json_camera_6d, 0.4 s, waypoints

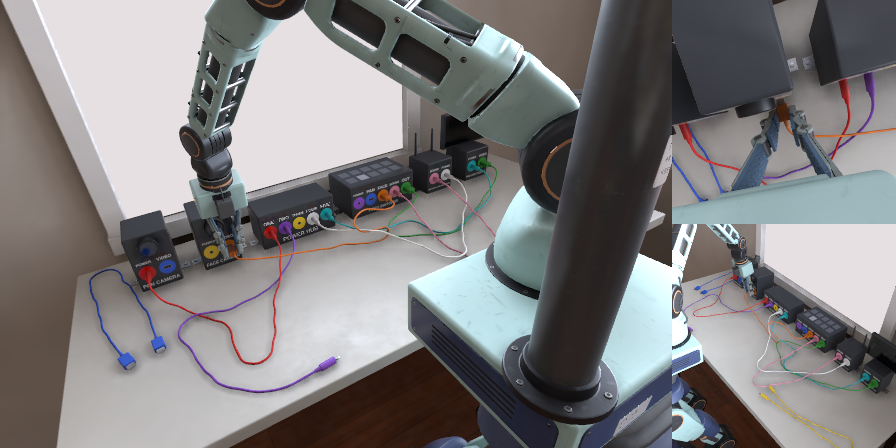R -236 50 881, -2 73 69, 89 -30 35, 19. Base. Camera 1303, -10 -86 -50
{"arm": {"position": [-0.236, 0.050, 0.881], "rotation": [-0.459, -0.617, 0.639, 0.888, -0.299, 0.350], "gripper": 0.019}, "base": [0.000, 0.000, 0.000]}

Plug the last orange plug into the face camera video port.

{"arm": {"position": [-0.242, 0.045, 0.889], "rotation": [-0.459, -0.623, 0.633, 0.888, -0.299, 0.350], "gripper": 0.000}, "base": [0.000, 0.000, 0.000]}
